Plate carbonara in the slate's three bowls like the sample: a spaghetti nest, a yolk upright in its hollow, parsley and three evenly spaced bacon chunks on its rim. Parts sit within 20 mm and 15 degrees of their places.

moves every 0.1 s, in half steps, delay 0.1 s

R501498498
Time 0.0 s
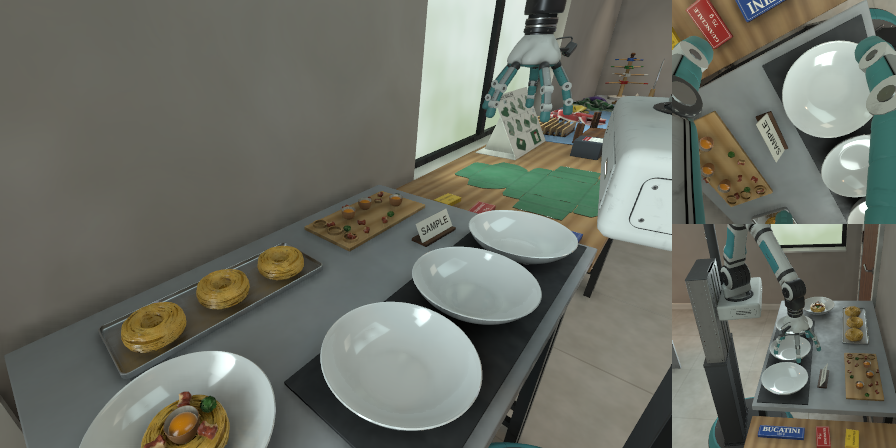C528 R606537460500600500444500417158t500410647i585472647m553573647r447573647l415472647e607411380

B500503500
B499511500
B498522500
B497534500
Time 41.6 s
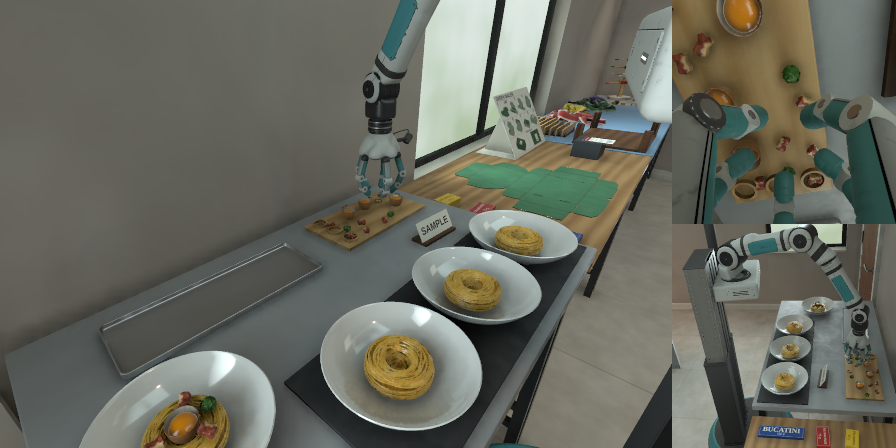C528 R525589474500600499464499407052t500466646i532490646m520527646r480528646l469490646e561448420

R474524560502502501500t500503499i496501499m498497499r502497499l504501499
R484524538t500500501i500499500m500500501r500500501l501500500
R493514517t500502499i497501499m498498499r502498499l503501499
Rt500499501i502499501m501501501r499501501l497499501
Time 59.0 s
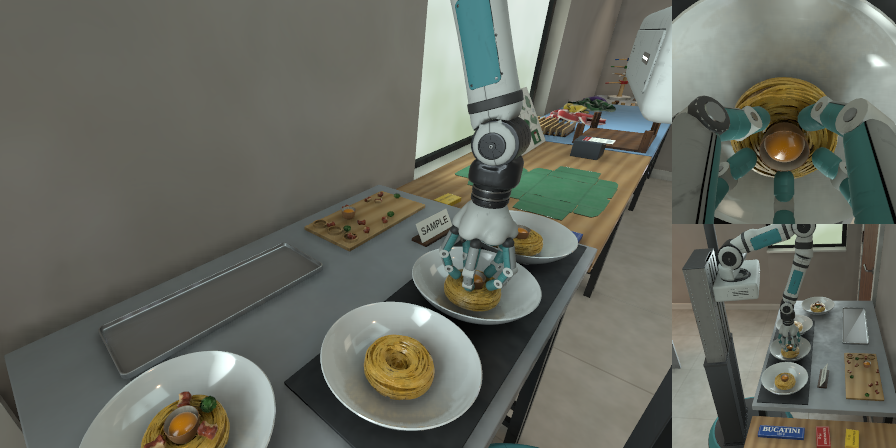C528 R563599387500600500504500400049t500468646i531490647m519526646r481527646l470490646e546437403

R502488501
R503466499
R492456516
R474464543500502500500
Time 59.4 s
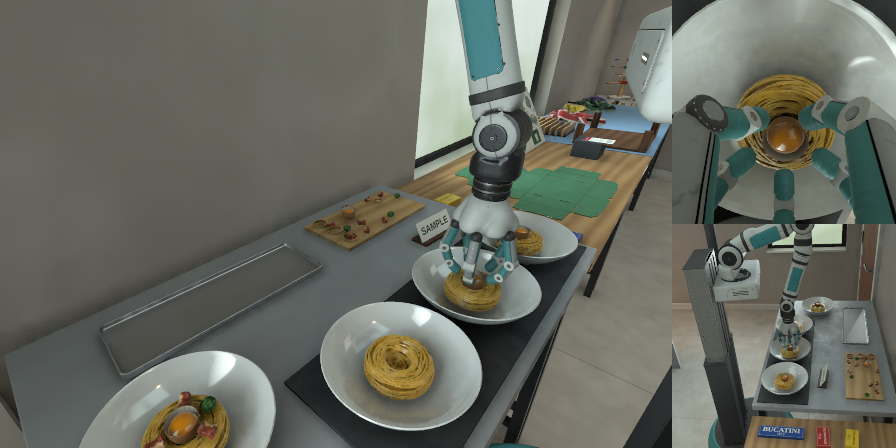C528 R563593388500600500504500400048t500468646i531490646m519526646r481526647l469490647e548431401

R454480572500504500500
R442490593498508499500
R442494593500510500500
R451496580500510500500
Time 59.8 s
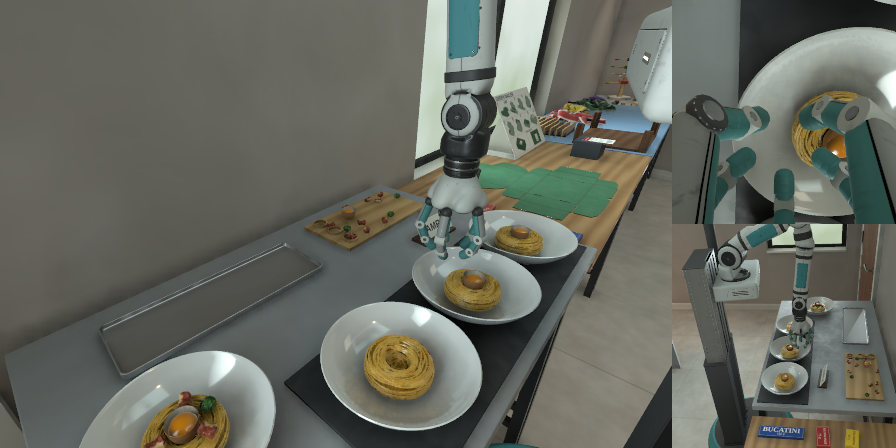C528 R551590405500600500498500400048t500468646i531490646m519526646r481526647l469490647e554426403

R458498566500508500500
R458500566500508500500
R447500582502510501500
R438498598502512501500
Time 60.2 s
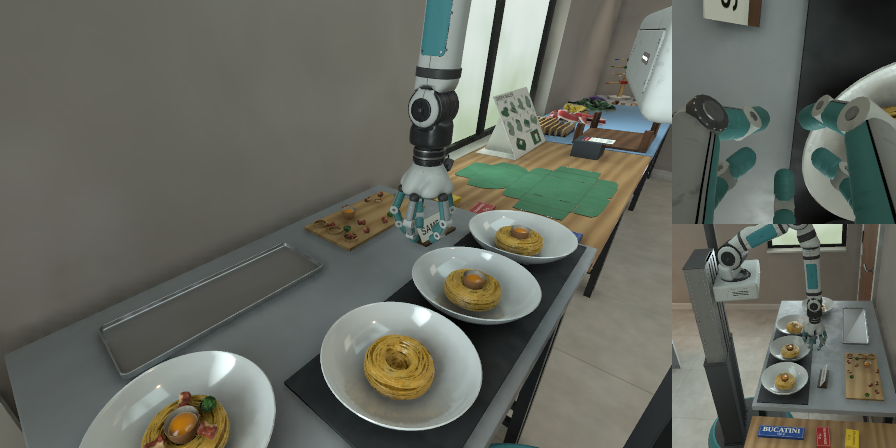C528 R543591418500600500493500400048t500468646i531490646m519526646r481526647l469490647e555427405

R435498603500512500500
R433498602500512500500
R433500602500512500500
R435498603502512501500
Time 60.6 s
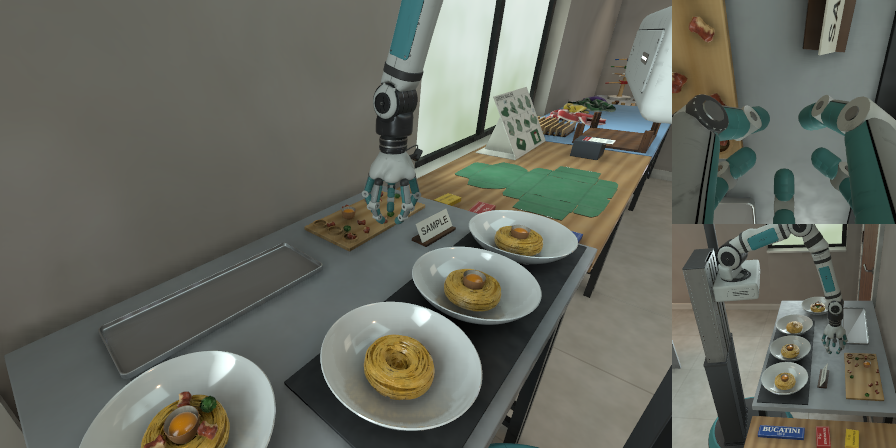C528 R528591440501600500484500401048t500468646i531490646m519526646r481526647l469490647e555433409

R435498603502512501500
R435502601502512501500
R438508596502512501500
R446512584502508501500
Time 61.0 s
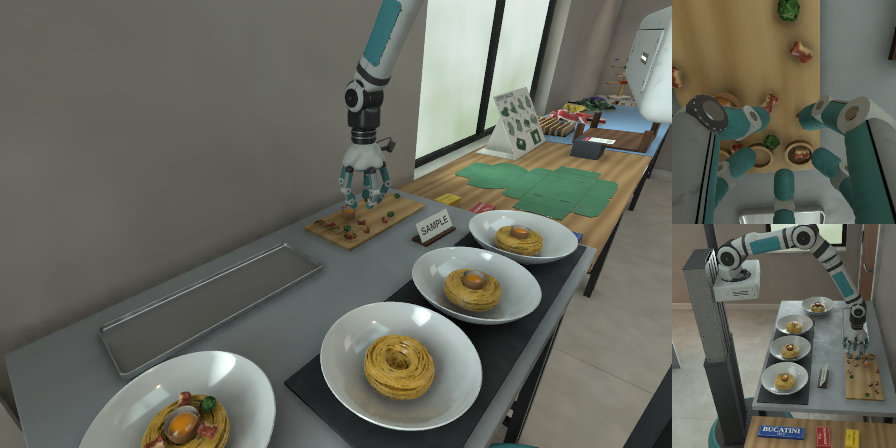C528 R512592464501600499474500403048t500468646i531490646m519526646r481526647l469490647e553450414

R463518559
R479518534
R493510514
R498502503
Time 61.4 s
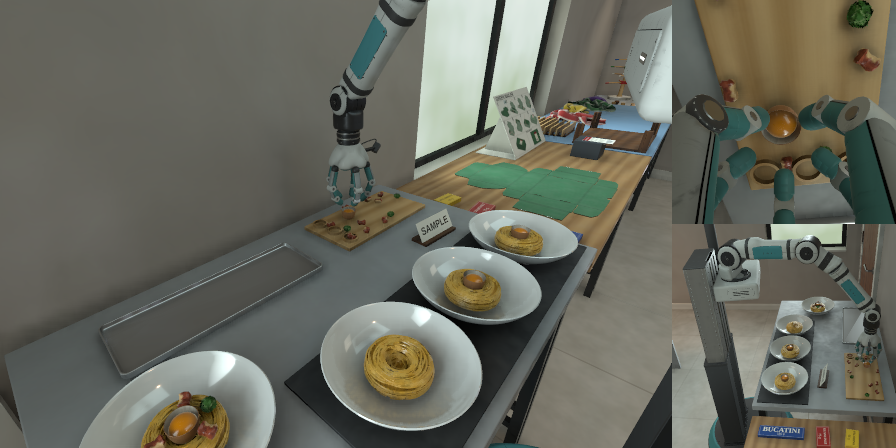C528 R507595473501600500473500404048t500468646i531490646m519526646r481526647l469490647e553462416

hold
R501498498
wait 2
R501508498
R501522498
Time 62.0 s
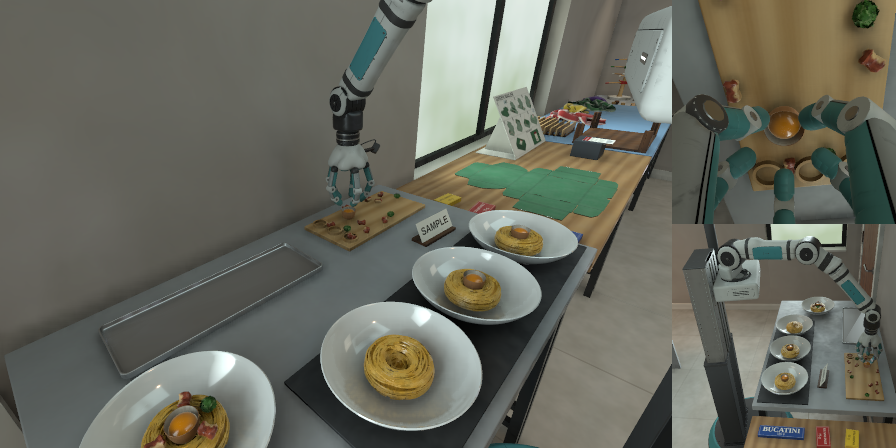C528 R507595474500600500473500404048t500468646i531490646m519526646r481526647l469490647e553462416

R499532497
R501532498
R501524498
R503516499
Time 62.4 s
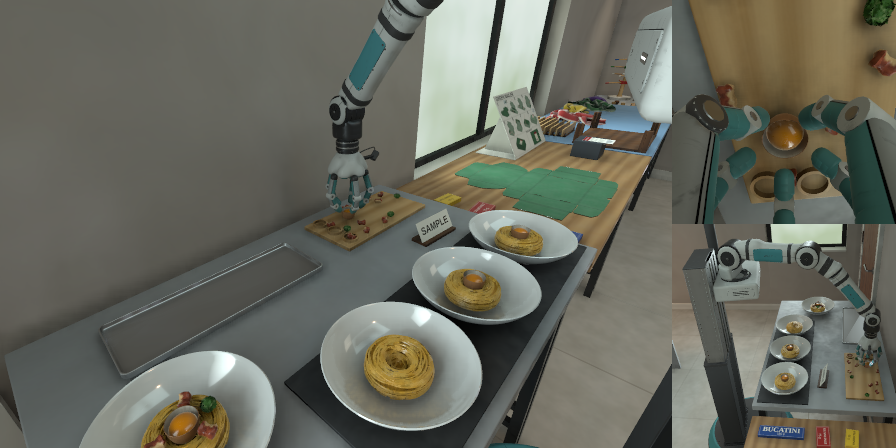C528 R506602473500600500473500404048t500468646i531490646m519526646r481526647l469490647e552469416

R501510498
hold
hold
hold
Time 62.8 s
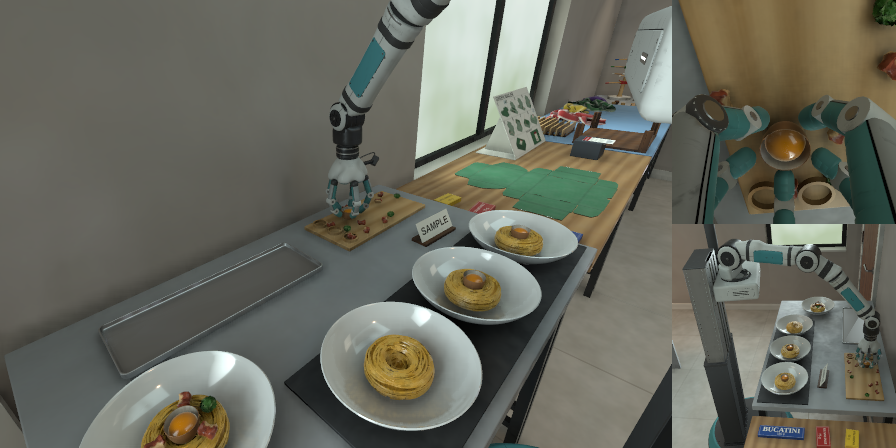C528 R506604473500600500473500404048t500468646i531490646m519526646r481526647l469490647e552470416

hold
hold
R504496498
hold
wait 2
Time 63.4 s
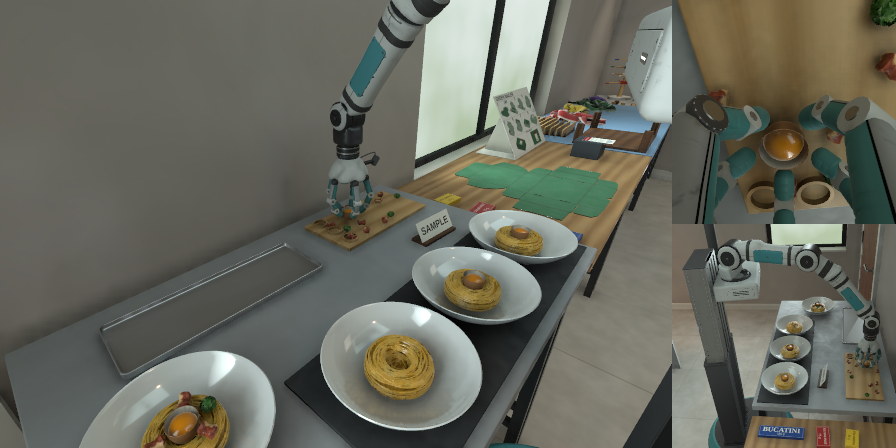C528 R507604473500600500473500404048t500468646i531490646m519526646r481526647l469490647e552470416

Rt500502500i498501500m499498500r502498500l502501500
R501498498t500505500i496502500m497496500r503496500l505502500
Rr503495500
Rt500505500i495501500m497496500r503495500l505502500
Rt500505500i495501500m497496500r503495500l505502500
Rt500502500i495501500m497496500r503495500l505502500
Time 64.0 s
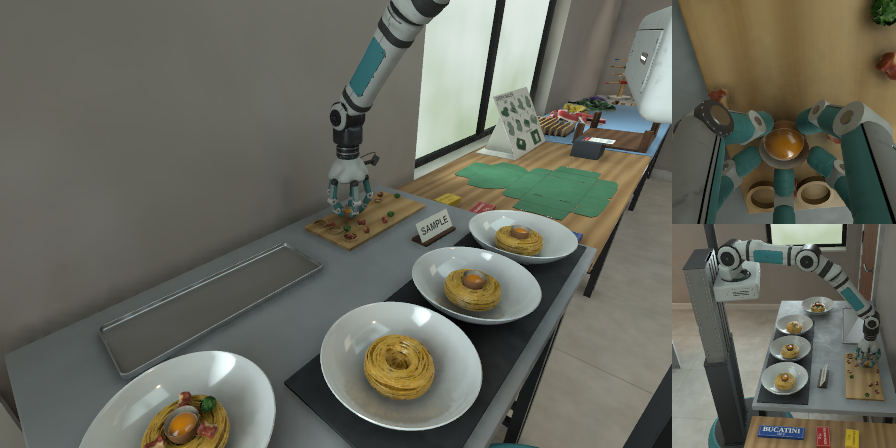C528 R506604473500600500473500404037t500473647i526491647m516522647r484521647l475492647e552470416

Rt500499500i498501500m500500499r500499499l501500500
Rt500504498i496502498m497496497r504495497l505502497
R501492498
R501470498m497496498
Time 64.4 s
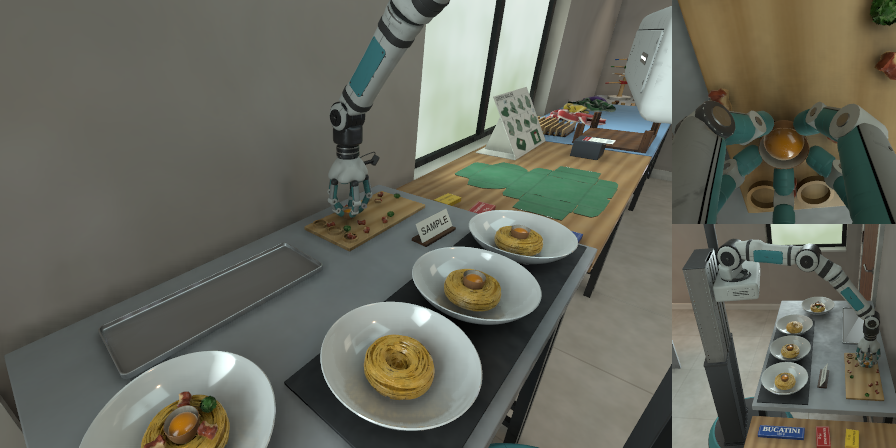C528 R506604473500600500473500404036t500473647i525492647m516521646r485521647l475492647e552470416

R502448494i496501498
R506436477
R508438452500496500500
R509450422500486500500
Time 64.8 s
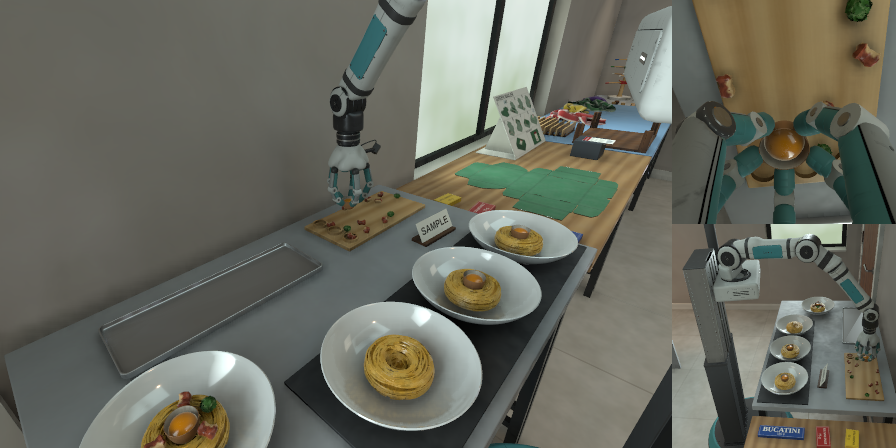C528 R507592469500600501474501403036t500474647i525492646m516521646r485521647l476492646e552454414

R513466395498480499500
R515482385498476499500
R514492382498474499500
R514496382497472501500
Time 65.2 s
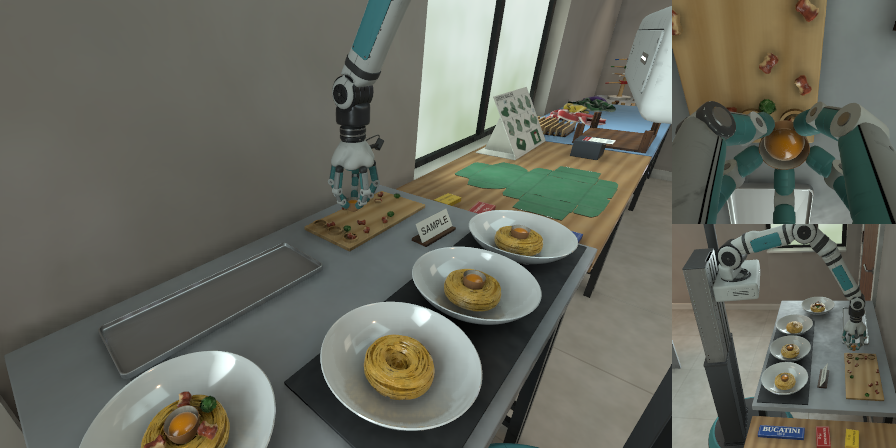C528 R510587445500600500491500400036t500474647i525492646m516521646r485521647l476492646e549439406

R514498382499472502500
R516498383500474500500
R516498383500474500500
R516498383498474499500
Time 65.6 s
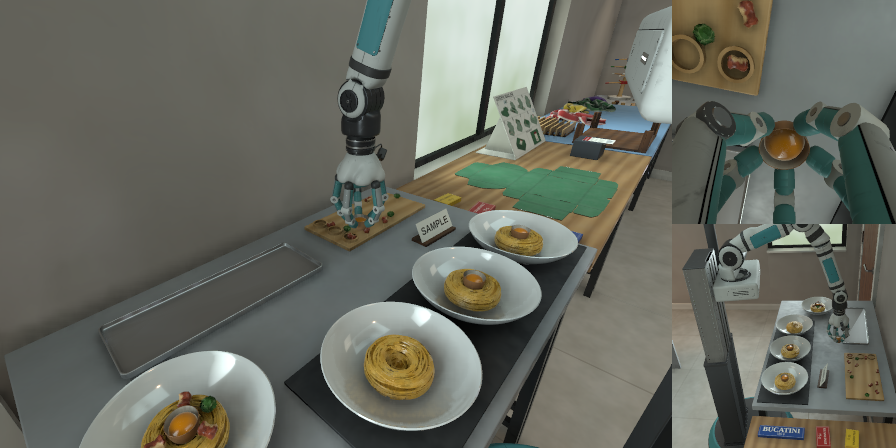C528 R512587424500600501508501400036t500474647i525492646m516521646r485521647l476492646e545432399

R516498383498472499500
R515498385498472499500
R515498385499474502500
R516498383499474502500
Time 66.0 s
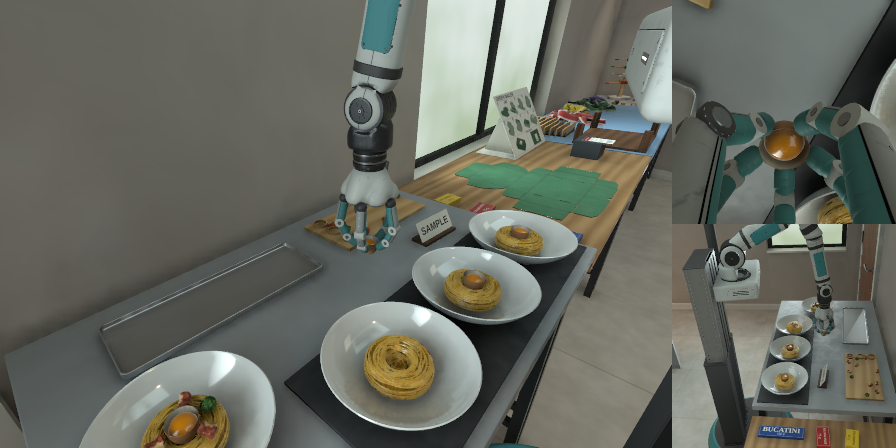C528 R515587395500600500530500405036t500474647i525492646m516521646r485521647l476492646e539426383

R516498383500472500500
R516500383498472499500
R515500385497474501500
R515498385499474502500
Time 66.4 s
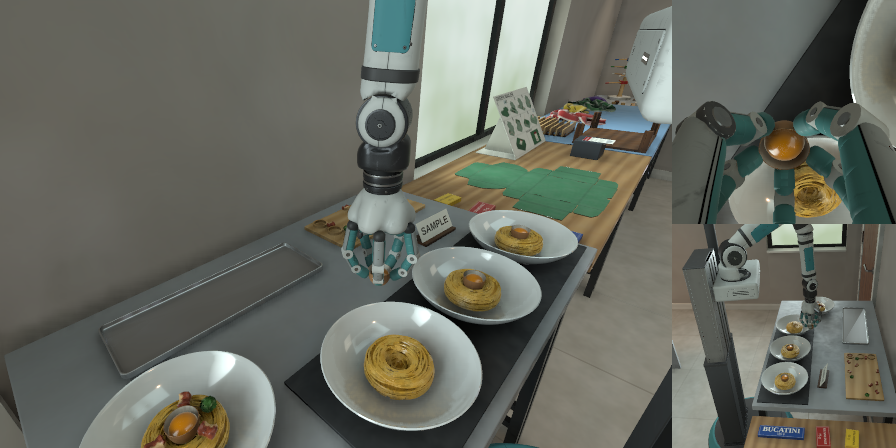C528 R518587370500600500549500413036t500474647i525492646m516521646r485521647l476492646e534424367

R516500387500476500500
R515504392500480500500
R510510406500486500500i495502498r502494498l504501499
R507514432
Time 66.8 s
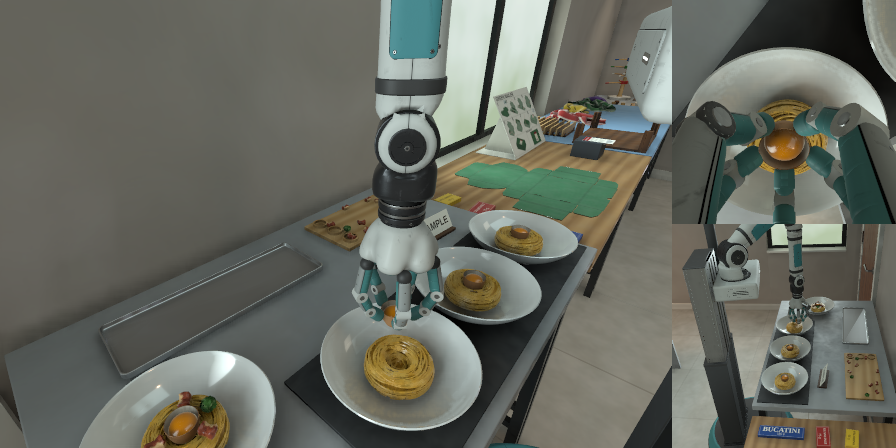C528 R521588350500600500560500420036t500474647i525492646m516521646r485521647l476492646e531424352

R504514462
R503508485
hold
R500498500
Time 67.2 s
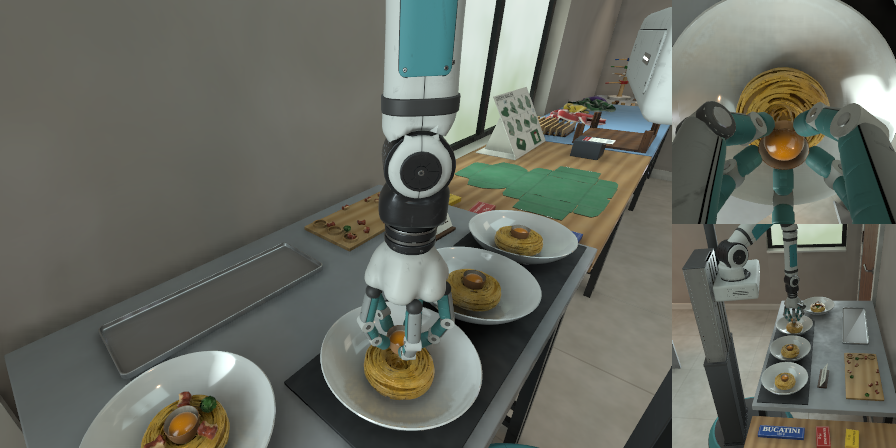C528 R521591342500600500562500421036t500474647i525492646m515521646r484520647l475492647e529427343

Ri496501498m498496499r504495497l505502498
hold
hold
R503508502
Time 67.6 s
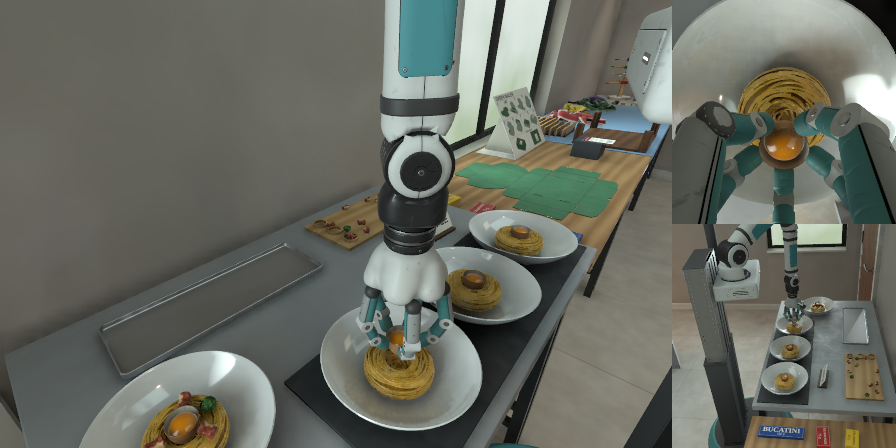C528 R521591342500600500562500421036t500474647i525492646m516521647r485520647l476492647e529427343

R505520503
R505528503
R503528502
R502522501
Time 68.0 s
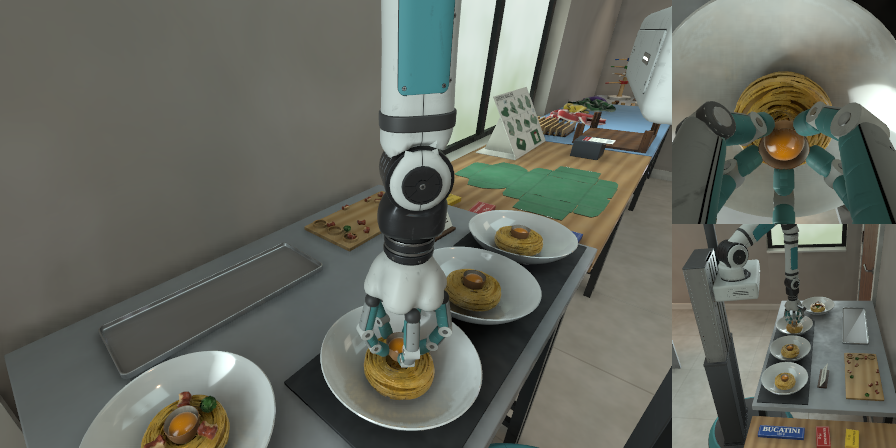C528 R521596343500600500562500421036t500474647i525492646m516521647r485520647l476492647e528431343

R503514499
R504506501
hold
hold
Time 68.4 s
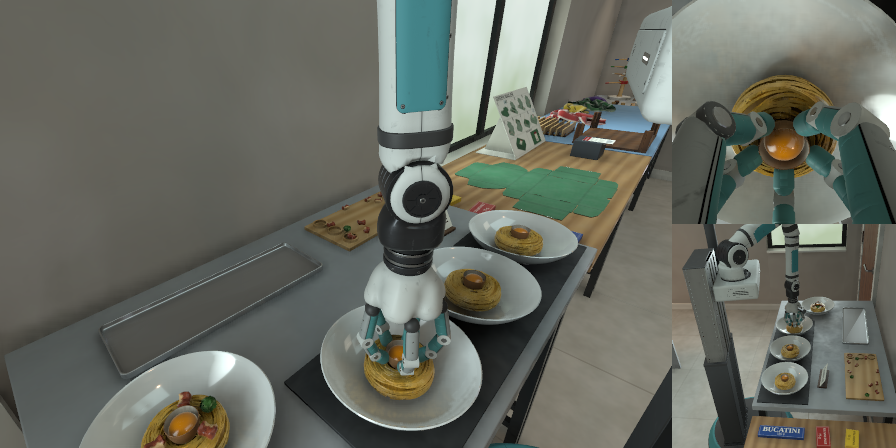C528 R521599343500600500562500421036t500474647i525492646m516521647r485520647l476492647e526434343

hold
hold
hold
R503498502
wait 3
Rt500502499i498501499m499498499r502498499l502501499
Rt500499500i499500500m500499500r500499500l501500500
Ri501500500m500501500r499500500l499500500
Rt500499500m500501500r499501500
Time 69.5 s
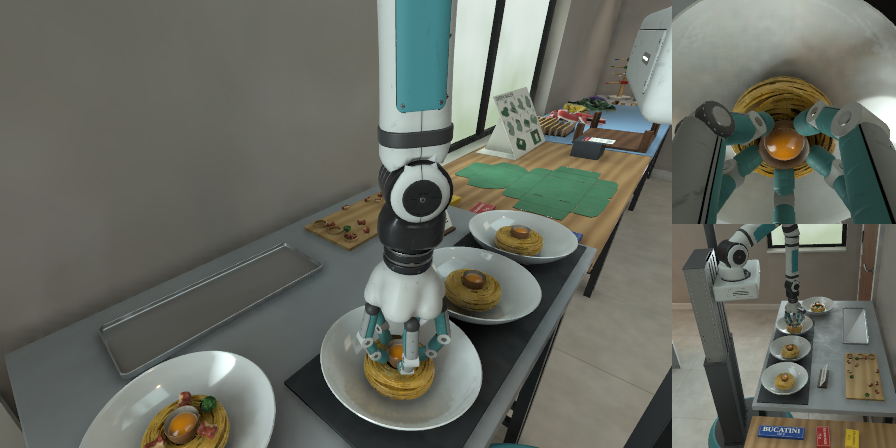C528 R521599343500600500562500421038t500473647i526491647m516522647r485521647l475492647e526434343

Rt500499500i501500500m501501500l499500500
Rt500499500i501500500m501501500r499501500l498500500
Rt500496500i504499500m503504500r498503500l496498500
Rm502503500r498504500l496498500
Rr498504500l496499500
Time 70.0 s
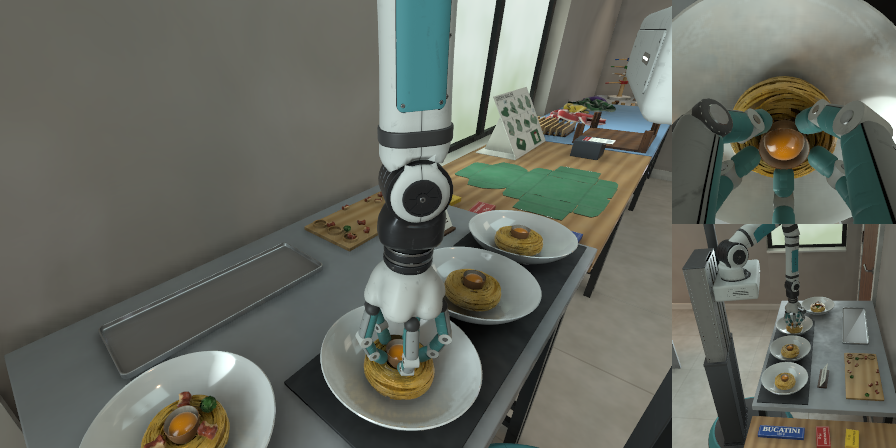C528 R521599343500600500562500421045t500469647i529491647m518525647r483524647l472490647e526434343

hold
R502490501
R502472501
R503460499
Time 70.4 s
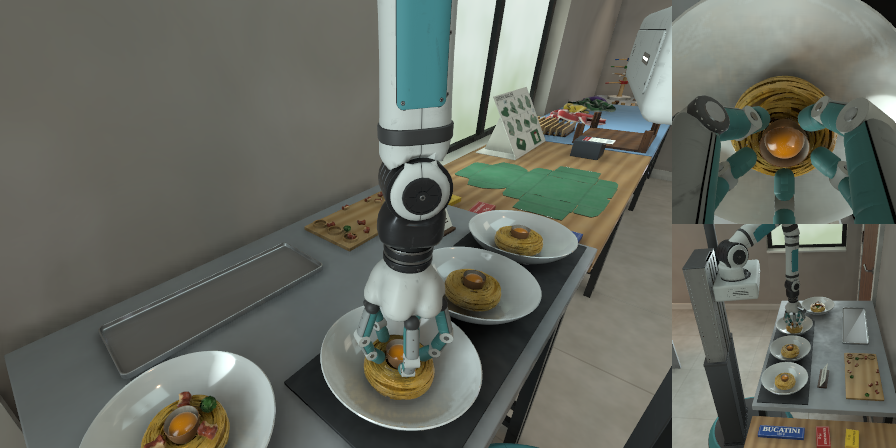C528 R521597343500600500562500421048t500468647i530490647m519525647r481526647l469490647e526434343

R504458501
R504468501
hold
hold
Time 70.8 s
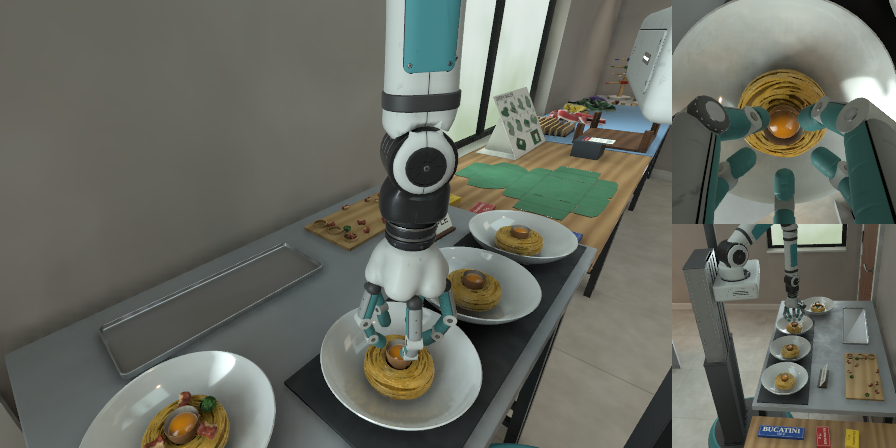C528 R522590343500600500562500421048t500468647i530490647m519525647r481526647l469490647e530426344

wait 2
Rt500499500i501500500m500501500
Rt500491502i512496503m505507502r495506502l488496503
Rt500473505i537488504m516522505r484521505l466489505
R502498501t500455503i562480495m526536503r475533503l442481497
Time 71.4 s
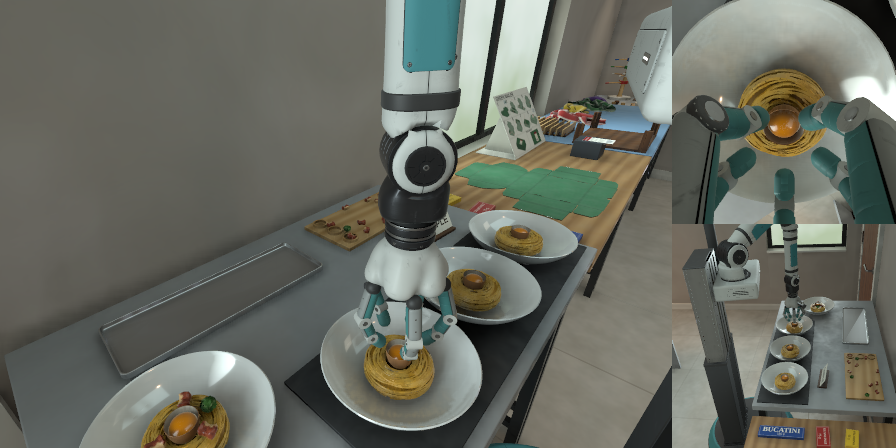C528 R522590343500600500562500421051t500466647i532490647m519527647r481527647l468490648e530426343

Rt500454498i568478482m527537498r471540497l435479484
Ri550484479m521529495r479530495
Rt500482495l474491485
Ri511496491l488496491
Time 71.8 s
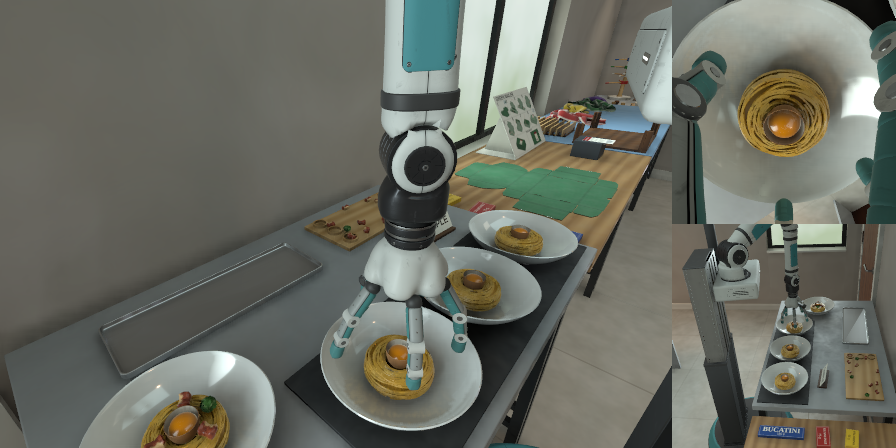C528 R521590343500600500562500421147t500417649i602467638m547565649r452566649l402468641e530426344

Rr498502499l491497493
Rt500502500r500500499
R503498509t500512500m498497499r502497499
R506498523t500514501m496494500r504494500
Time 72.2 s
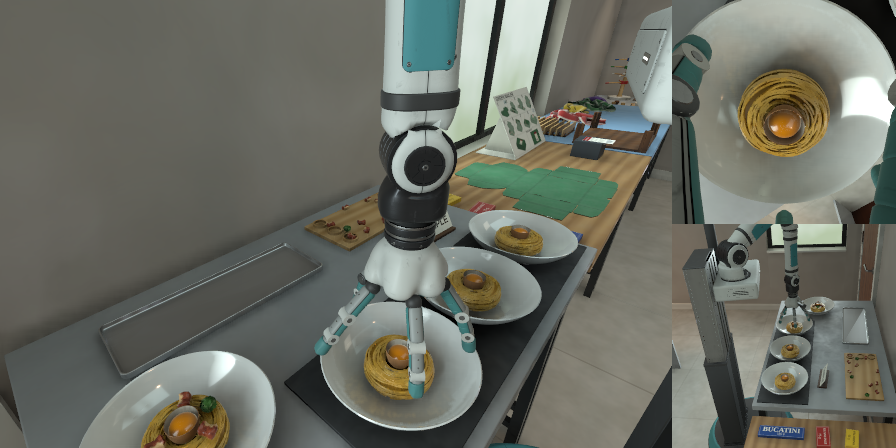C528 R521590343500600500562500421158t500411646i612463629m552572647r448572647l388464630e530426344

R508498542500506500500t500512500m494492500r505492500
R510498557500514500500t500507500m494492500r506491500
R511498573500530500500t500505500m494491500r506491500
R513500581500546500500t500504500m494492500r506491500
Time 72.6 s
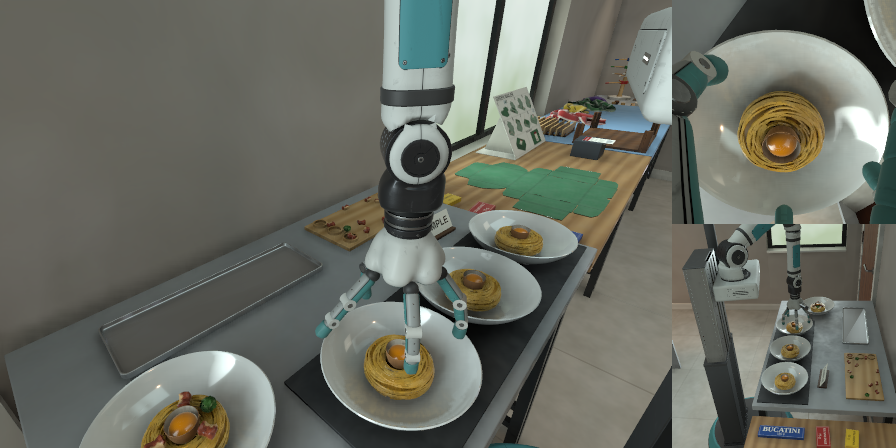C528 R523590353500600500556500417137t500426647i613463629m546563647r454563647l388464630e530426355

R515500585500558500500t500504500m494491500r506491500
R515500585500564500500t500505500m494491500r507491500
R513498584500568500500t500506500m494491500r507491500
R513498584500568500500t500507500m493491500r507491500
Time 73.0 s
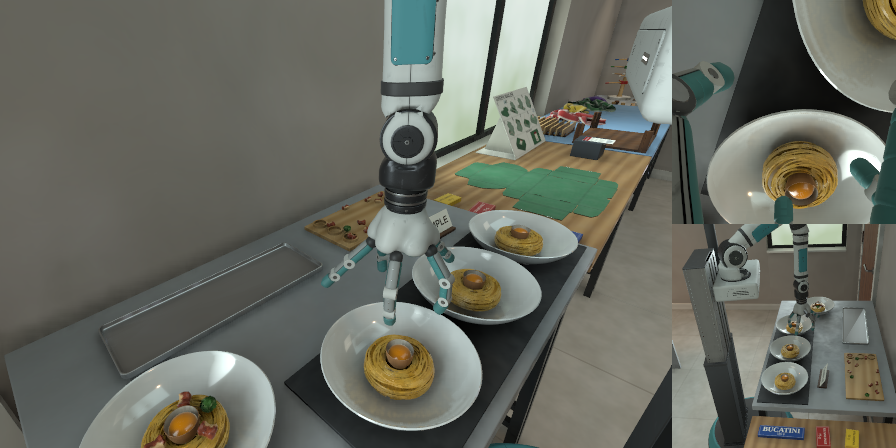C528 R525590371500600500515500401116t500431647i613463629m538552647r462552647l388464630e534426371

R513500584500566500500t500507500m493491500r507491500
R515502582500564500500t500508500m493491500r507491500
R516500581502564501500t500508500m493491500r507490500
R516500581502564501500t500508500m493491500r507490500
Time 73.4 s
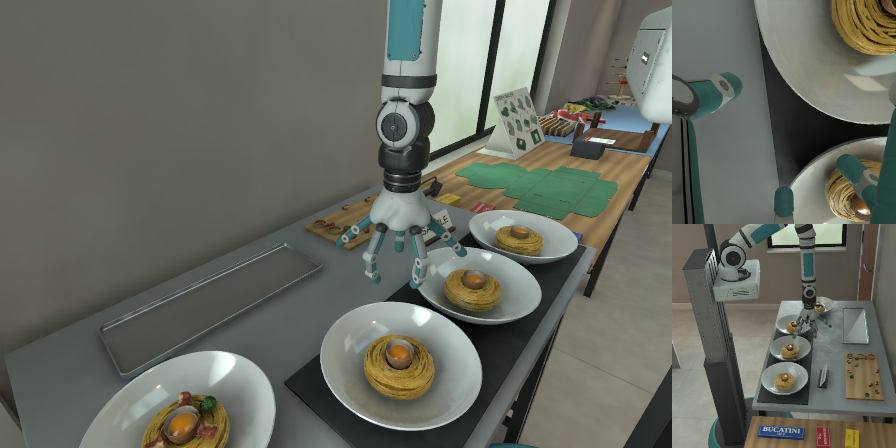C528 R527590389500600499467499406093t500440647i613463629m531542647r470542647l388464630e539427385

R515500582500566500500t500508500m493490500r507490500
R512500585500566500500t500509500m493490500r507490500
R514498587501566498500t500511500m493490500r507490500
R515498585501566498500t500511500m493490500r507490500
